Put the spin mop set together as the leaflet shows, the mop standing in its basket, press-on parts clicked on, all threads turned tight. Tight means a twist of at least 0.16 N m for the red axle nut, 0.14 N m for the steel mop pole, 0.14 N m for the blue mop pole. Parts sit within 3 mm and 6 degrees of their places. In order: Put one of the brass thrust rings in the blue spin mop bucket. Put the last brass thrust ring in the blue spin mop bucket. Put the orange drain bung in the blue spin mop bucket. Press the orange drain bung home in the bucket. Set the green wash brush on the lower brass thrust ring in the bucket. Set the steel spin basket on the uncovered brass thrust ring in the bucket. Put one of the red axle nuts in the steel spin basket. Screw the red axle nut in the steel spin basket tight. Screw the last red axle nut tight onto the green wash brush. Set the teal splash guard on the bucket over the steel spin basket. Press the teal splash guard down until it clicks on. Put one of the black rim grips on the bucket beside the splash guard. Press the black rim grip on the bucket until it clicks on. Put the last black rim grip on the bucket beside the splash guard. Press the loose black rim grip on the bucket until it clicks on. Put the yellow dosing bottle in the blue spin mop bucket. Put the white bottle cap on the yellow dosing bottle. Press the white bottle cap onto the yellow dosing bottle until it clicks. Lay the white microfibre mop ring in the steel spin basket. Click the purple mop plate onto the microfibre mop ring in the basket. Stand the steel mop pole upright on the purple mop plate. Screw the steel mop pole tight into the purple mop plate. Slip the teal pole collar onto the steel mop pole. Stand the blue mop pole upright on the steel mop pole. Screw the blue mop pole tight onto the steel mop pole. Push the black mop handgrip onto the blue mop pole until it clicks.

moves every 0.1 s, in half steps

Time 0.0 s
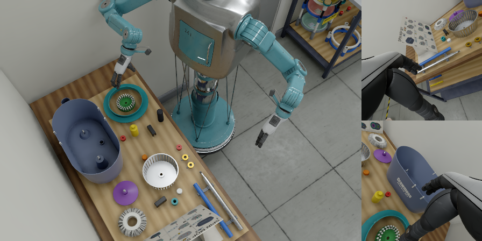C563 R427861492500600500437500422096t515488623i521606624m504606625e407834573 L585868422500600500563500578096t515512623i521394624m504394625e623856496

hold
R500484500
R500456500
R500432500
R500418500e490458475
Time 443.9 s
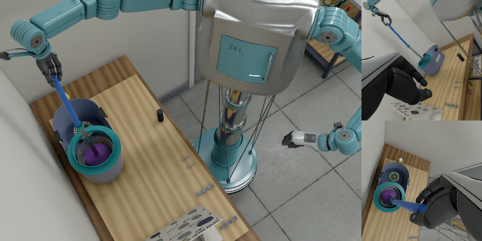C563 R390751417510588454496546589024t515526625i521566625m504564624e435715467 L595825391468594509591534477002t515466624i516441625m506456574e675776432

Rt501492500i500509500m500509501
Rt501494500i500507500
Rm500506501
Rt500499500
hold
hold
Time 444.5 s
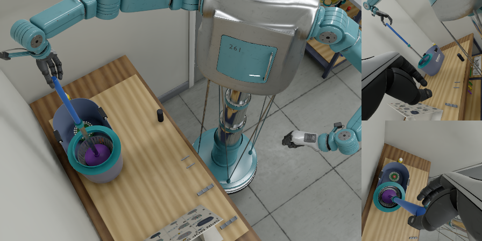C563 R390751417510588454496546589038t515520625i521573625m504573625e435715467 L595825391468594509591534477002t515466624i516441625m506456574e675776432

R499500497500472500500
R496500491498430499500
R496500488498400499500
R495502490499388502500
R494502491499384502500
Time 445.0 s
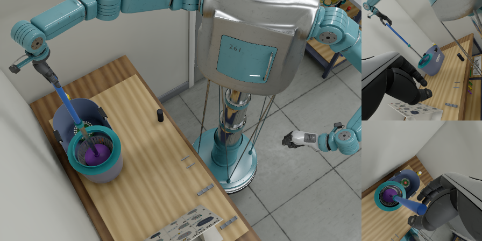C563 R390751416539588473437547562038t515520625i521573625m504573625e435715466 L595825391468594509591534477002t515466624i516441625m506456574e675776432

R495500492500384500500e503494499
R498498492500386500500
R500498488500386500500
R502500489500386500500
R504500490500384500500
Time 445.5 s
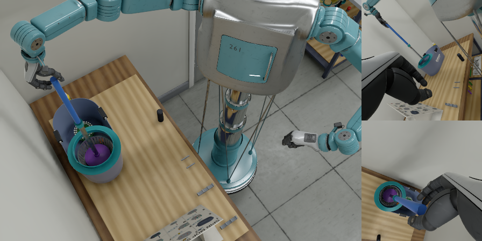C563 R390751415543588521415547475038t515520625i521573625m504573625e436715465 L595825391468594509591534477002t515466624i516441625m506456574e675776432

R507500493500384500500
R509500494500386500500
R509500496500386500500e498498506
R508500498500386500500
R509500501500386500500
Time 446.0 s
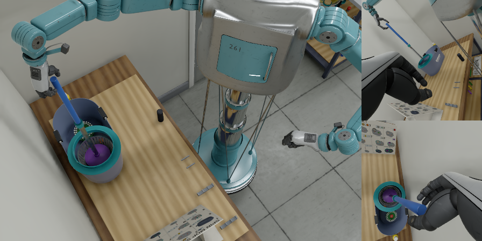C563 R391751415503588547480547414038t515520625i521573625m504573625e435715466 L595825391468594509591534477002t515466624i516441625m506456574e675776432

R511502502500384500500
R510502504500384500500
R507500507500386500500
R506500509501386498500e503498499
R506500509501386498500e503496499
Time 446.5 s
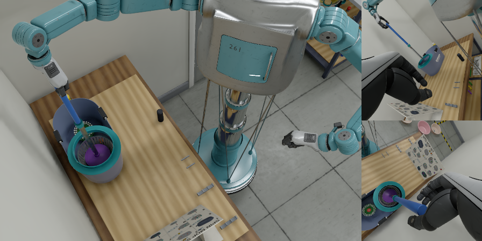C563 R392752415460588525566547441038t515520625i521573625m504573625e434717467 L594825391468594509591534477002t515466624i516441625m506456574e675776432

R504498509500386500500e500498500
R501500510500384500500e500500500
R498500511500384500500
R496500510500386500500t500502500i500499500m500499500
R495500508500386500500t500506500i500494500m500495500
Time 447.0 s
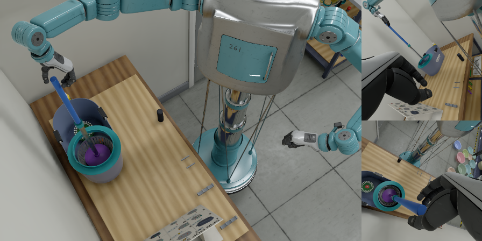C563 R391751416459588478584547528036t515521625i521573625m504572625e434717467 L595825391468594509591534477002t515466624i516441625m506456574e675776432

R494500506502386501500i500490500
R495500504502414501500t500506500i500495500m500494500
R499502502500460500500t500505500i500495500m500494500
Rt500502500i500499500m500498500
Rt500508498i500494499m501498499
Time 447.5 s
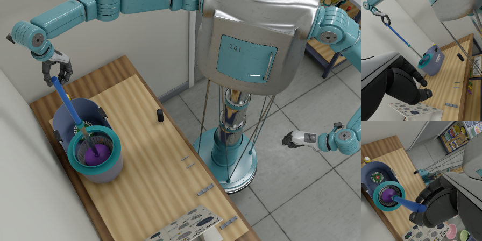C563 R391751416474588461560547565023t516527625i521565626m504565626e434717467 L595825391468594509591534477002t515466624i516441625m506456574e675776432

Rt501513496i500491497m501498498
R501502498500512500500
R501506498500530500500t500514496i500488496m500495498
R502506497499560502500t501515496m500494499e496498507
R504506493499588502500t501517495i499489497m500494499
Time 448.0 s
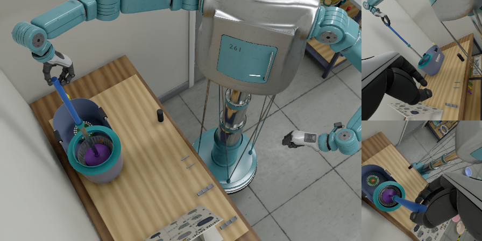C563 R392752416463588471577547543019t515529624i522562625m504564624e434717468 L595825391468594509591534477002t515466624i516441625m506456574e675776432

R504504490500606500500t502520494i499488497
R500504488500612500500t502522492i499487496m500494498
R498506489499612502500t502523492m500493498
R495506490499612502500
R494504491499612502500e498496503
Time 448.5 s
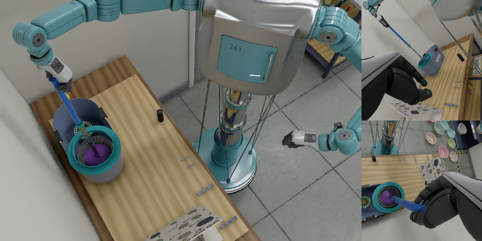C563 R392752415457589515578546457018t516529624i522562625m504564624e434718467 L595825391468594509591534477002t515466624i516441625m506456574e675776432

R492504490501612503500e501490503
R489506491502612501500
R488506493502614501500
R489506495502614501500
R487506499503612502500
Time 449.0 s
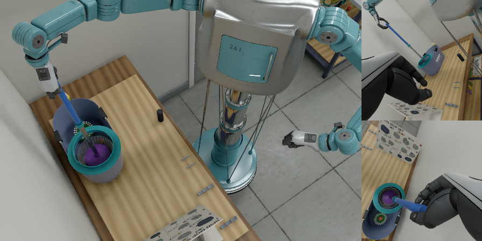C563 R392752415491589545504545411018t516529624i522562625m504564624e434716467 L595825391468594509591534477002t515466624i516441625m506456574e675776432

R485506502503612502500
R486506503502612501500
R490506505503612499500e502494501
R491506506503612499500e501492498
R490506508503612499500e502496497
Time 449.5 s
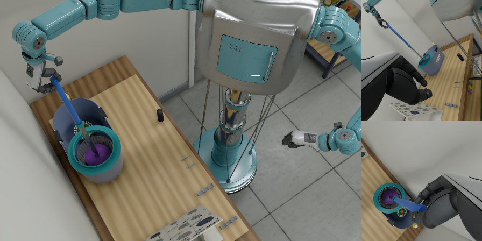C563 R391752415534589531426545450018t516529624i522562625m504564624e435715467 L595825391468594509591534477002t515466624i516441625m506456574e675776432

R494506510504612498500e505498496
R495506511502612497500
R498506511502612497500
R500506512502612497500
R502506511501612498500
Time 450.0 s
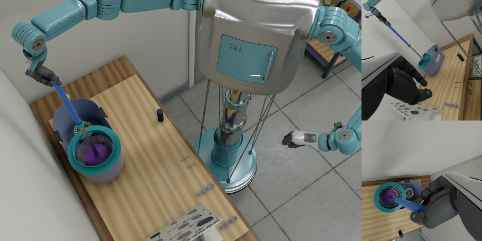C563 R390752416544589487419546537018t516529624i522562625m504564624e435715467 L595825391468594509591534477002t515466624i516441625m506456574e675776432

R505506510499612497500
R506506509499612497500e499500502
R507506507499612497500e501498503
R508506505498612496500t502521493e498500503
R506504502498584496500t501510497i499494498m500497499
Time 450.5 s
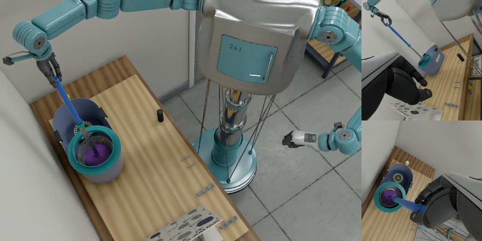C563 R391752417513589455488546588018t516529624i522562625m504564624e434715468 L595825391468594509591534477002t515466624i516441625m506456574e675776432

R503500499499540497500t499500500i500501500m500501500
R499498497498512499500t500499500
Rt500499500i500502500m500502500
Rt500498500i500502500m500503500
R502498501t500497500i500503500m500504500
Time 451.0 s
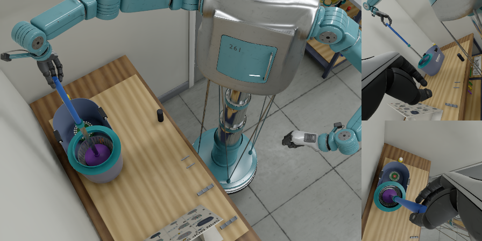C563 R391752416509588454497546589024t515526624i521565625m503566624e435715467 L595825391468594509591534477002t515466624i516441625m506456574e675776432

Rt500493500i500509500m500507500
Rt500494500m500506501
Rt500496500
hold
Rm501501500
hold
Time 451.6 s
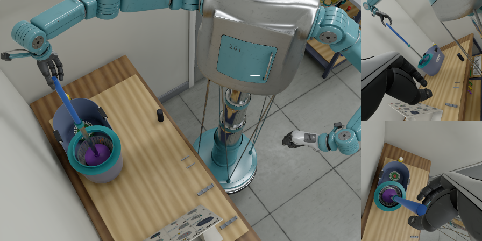C563 R391752416509588454497547588038t515520624i522573625m504573625e435715468 L595825391468594509591534477002t515466624i516441625m506456574e675776432

hold
R494500498500454500500
R490500496498408499500
R490500494500390500500
R493500493500386500500
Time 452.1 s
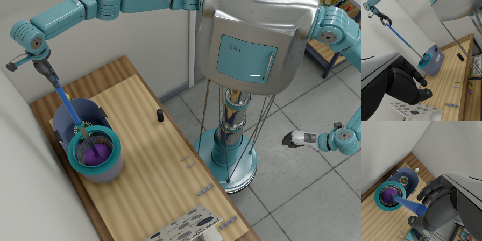C563 R390752416535588468445547569038t515520624i522573625m504574625e435715466 L594825391468594509591534477002t515466624i516441625m506456574e675776432

R495500490500384500500
R496500491499386502500
R499500490499386502500e500494504
R501500491500384500500
R504498490500384500500
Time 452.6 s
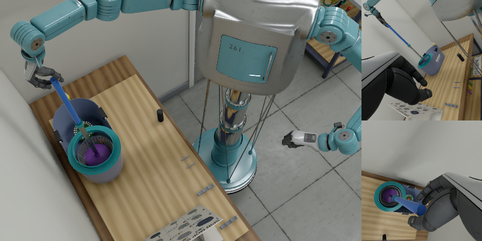C563 R390752415545588515413547486038t515520624i522573625m504574625e436714466 L594825391468594509591534477002t515466624i516441625m506456574e675776432

R506500490500386500500
R507500493500386500500
R508500495500384500500
R508500498498384499500
R510500499500386500500e498500503
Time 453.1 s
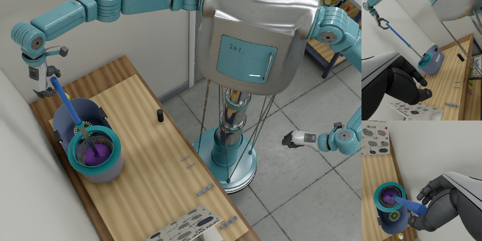C563 R391752415509588546470547417038t515520624i522573625m504574625e435716466 L595825391468594509591534477002t515466624i516441625m506456574e675776432

R509500501500386500500e501498506
R511500502500386500500e498500503
R508502505500386500500e498504503
R507500507500384500500e499504502
R506500509500384500500e499502502
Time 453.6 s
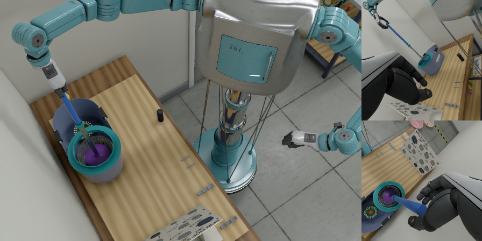C563 R391752415464588530558546433038t515520624i522573625m504574625e434716467 L594825391468594509591534477002t515466624i516441625m506456574e675776432

R505500508500386500500
R501500510500386500500
R501500510500386500500
R498500511500386500500
R496500510500384500500t500502500i500498500m500497500
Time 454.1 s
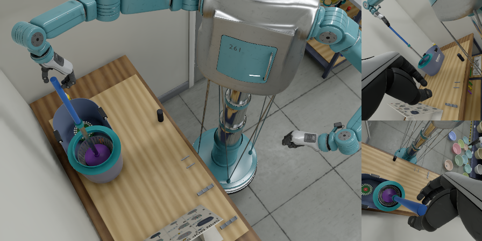C563 R391752416456588483587546517038t515520624i522573625m504574625e434717467 L595825391468594509591534477002t515466624i516441625m506456574e675776432

R495502508500384500500t500508500i500493500m500492500e502494501
R494502506501394503500t500502500i499500500m500499500
R496500502499432502500t500509498i499495499m500498499
R497500501500474500500t500502500i500497500m500497500
Rt500503500
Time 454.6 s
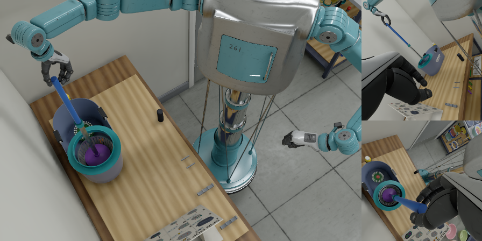C563 R391752416474588460560547565025t515527624i521567625m504568625e434716467 L595825391468594509591534477002t515466624i516441625m506456574e675776432

Rt500496501i500497501
Ri500496500m500496500
Rt500506499i500496499m500499499
Rt501511498i500495498m500498499
hold
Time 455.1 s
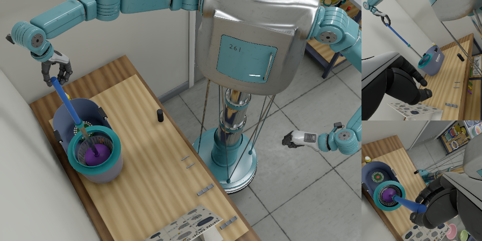C563 R391752416474588460560547565021t515529624i521564625m504565625e434716467 L595825391468594509591534477002t515466624i516441625m506456574e675776432

Rt501510498i499493498m500497499
Rt501511498i499492498m500495499
R500500500t501513496i499490497m500494498
hold
R500500500500504500500t501514496i500490497m500494498
R501504498500520500500
R502506497499540502500t501515496i500490497m500493498
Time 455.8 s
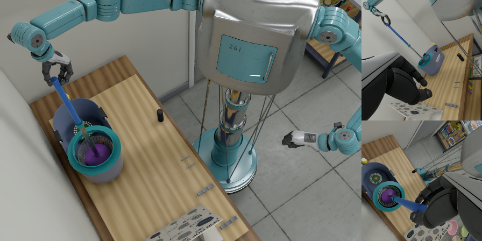C563 R391752416471588464566546559019t516529624i521563625m504564625e434716467 L595825391468594509591534477002t515466624i516441625m506456574e675776432

R503506495499570502500t501518495i499489497
R503506492499598502500t501521493i499488496m501493497
R502506489500610500500t501522493i499487496m501493497
R499506490500612500500e499498502
R498506489500612500500
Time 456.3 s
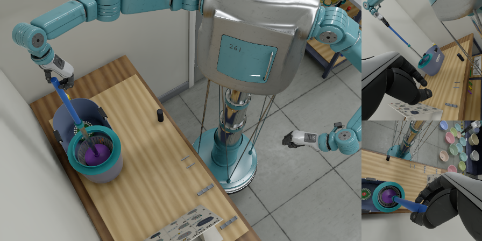C563 R392752416454589501587546484019t515529624i521562625m504563624e434717467 L595825391468594509591534477002t515466624i516441625m506456574e675776432

R495506490499612502500
R492506490501612503500
R491506492502612501500
R491506492502612501500
R487506494502614501500e502494504
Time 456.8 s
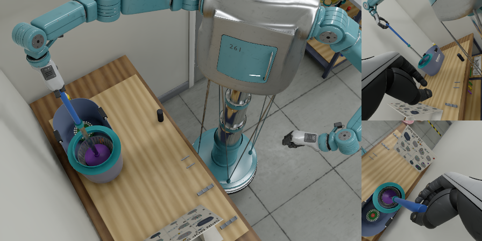C563 R392752415477589540533546417019t515529624i521562625m504563624e434717466 L595825391468594509591534477002t515466624i516441625m506456574e675776432

R488506497502614501500
R487506499502612501500
R487506501503612499500
R488506504503612499500
R490506505504612500500
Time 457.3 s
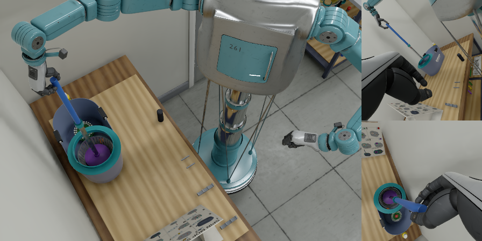C563 R391752415522589540446546429019t515529624i521562625m504564624e435716467 L595825391468594509591534477002t515466624i516441625m506456574e675776432

R490506508503612499500e501494498
R492506509503612499500e503494499
R494506510504612498500e504496498
R496506510502612497500e502500497
R498506511501612498500
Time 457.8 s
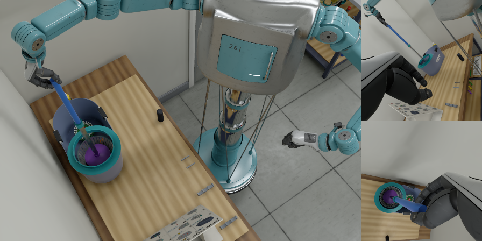C563 R390752415547589502412546509019t515529624i521562625m504564624e435715467 L595825391468594509591534477002t515466624i516441625m506456574e675776432

R501506513501612498500
R504506512500612496500
R505506510500612496500
R506506509500612496500e502498501
R508506505499612497500
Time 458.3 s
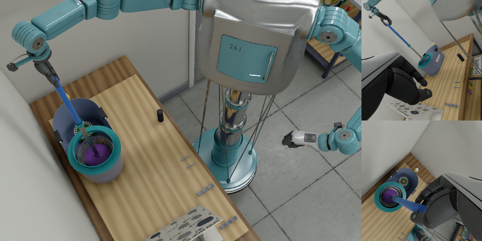C563 R390752416526588461462546580019t515529624i521562625m504564624e435715467 L595825391468594509591534477002t515466624i516441625m506456574e675776432

R508506503499606497500t502517495i499491497m501494498
R505502503499568497500t501506498i500497499m500498499
R502498501t500499500i500501500m500501500
Rt500498500i500501500m500501500
Rt500498500i500502500m500502500
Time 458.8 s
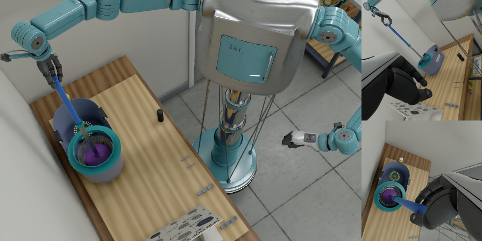C563 R390752416510588454496546588023t514527624i522564625m504565624e435715467 L594825391468594509591534477002t515466624i516441625m506456574e675776432

Rt500498500i500502500m500503500
Rt500495500i500507500m500506500
Rt500494500i500508500m500507500
Rm500505500
Rm500503501
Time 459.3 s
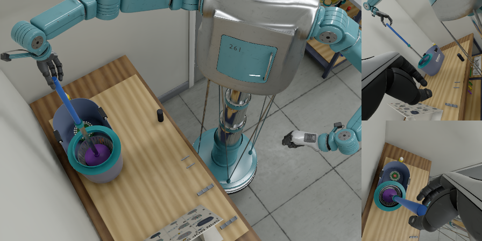C563 R390752416510588454496547588036t514521624i522572625m504572624e435715467 L594825391468594509591534477002t515466624i516441625m506456574e675776432

hold
R500500500500490500500
R497500498500452500500t501500500
R492500495500412500500
R491500492500392500500
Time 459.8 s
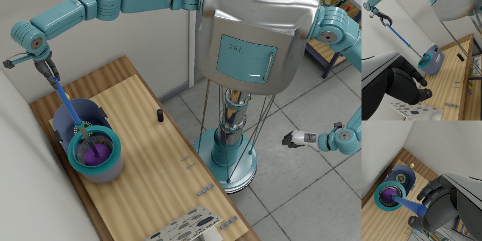C563 R390752416529588462459547578038t515520624i522573625m504573625e435715466 L595825391468594509591534477002t515466624i516441625m506456574e675776432

R494500491499386502500
R496500491499386502500e500492504
R496498491500386500500
R499498490500384500500
R502500489500384500500
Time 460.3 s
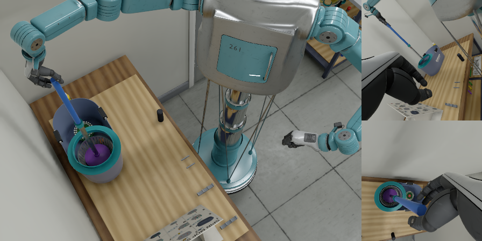C563 R390752415547588506412547502038t515520624i522573625m504573625e436714465 L595825391468594509591534477002t515466624i516441625m506456574e675776432

R504500490500386500500
R504500493500386500500
R506500494500384500500
R508500495500384500500
R509500496500386500500e500498504
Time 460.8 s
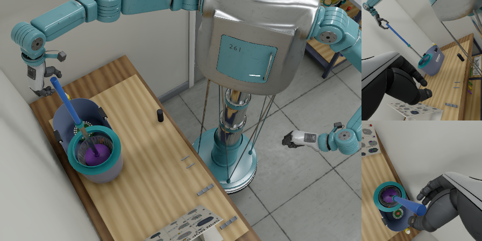C563 R391752415517588544455547424038t515520624i522573625m504573625e435716465 L595825391468594509591534477002t515466624i516441625m506456574e675776432

R510500499498386499500
R509500501498386499500
R510502504500386500500
R508500505502386501500
R508500505500384500500
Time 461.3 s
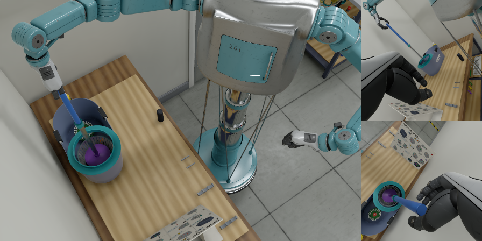C563 R391752415470588537544547423038t515520624i522573625m504573625e434717466 L594825391468594509591534477002t515466624i516441625m506456574e675776432

R507500507500384500500e500498504
R505500510500386500500e500496504
R502500511500386500500e499498502
R500500512500386500500
R496500510500386500500
